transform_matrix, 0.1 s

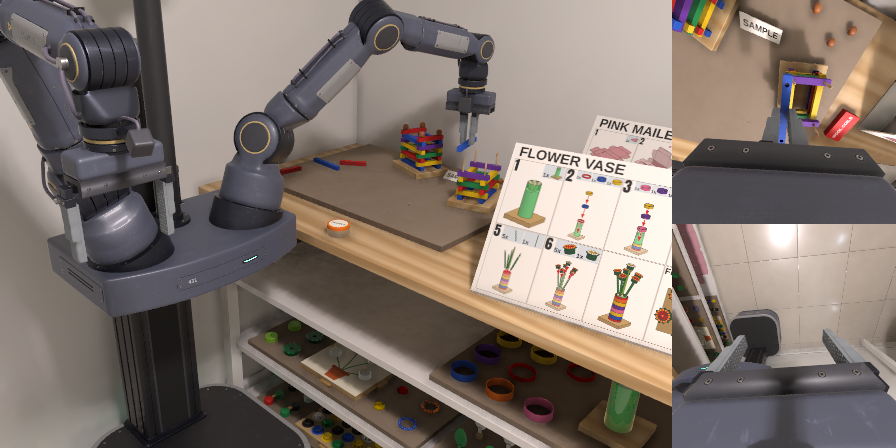R 428 -318 1089, 0 0 -100, 0 -100 0, 110. L 269 683 993, 0 0 -100, 97 26 0, 11. Base. Camera 1147 -650 1426, -65 65 -39, 70 71 0
right matrix: 1.000 0.000 -0.002 0.428 0.000 -1.000 -0.001 -0.318 -0.002 0.001 -1.000 1.089; gripper: 0.110
left matrix: -0.259 0.966 0.000 0.269 0.966 0.259 0.001 0.683 0.001 0.000 -1.000 0.993; gripper: 0.011
base: 0.000 0.000 0.000

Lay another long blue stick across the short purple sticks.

right matrix: 1.000 0.000 -0.001 0.428 0.000 -1.000 0.000 -0.318 -0.001 0.000 -1.000 1.089
left matrix: -0.267 0.964 -0.001 0.283 0.964 0.267 0.001 0.680 0.001 -0.001 -1.000 0.987; gripper: 0.009
